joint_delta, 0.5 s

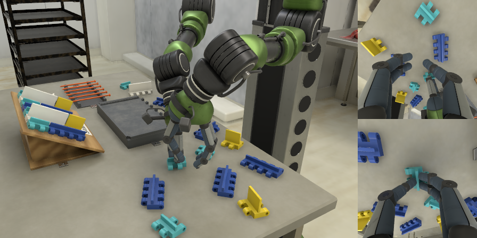R joints -45 16 61 24 -42 143, 437 176 32, -1 0 -100, -36 -93 0, 3, tips 0 -10 145, 12 10 146, -12 10 146. L joints 22 0 96 37 -81 111, 483 313 116, 0 0 -100, 70 -72 0, 21, tips 0 20 146, 12 -18 146, -12 -18 146. Torso joints 825. Base. Camera 802 807 482, -46 -78 -42, -86 50 1

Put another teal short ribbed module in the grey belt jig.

R623389752550296391497t500507497i500494498m500494498 L502500501366675802501t500500500i500500500m500500500 B500500500
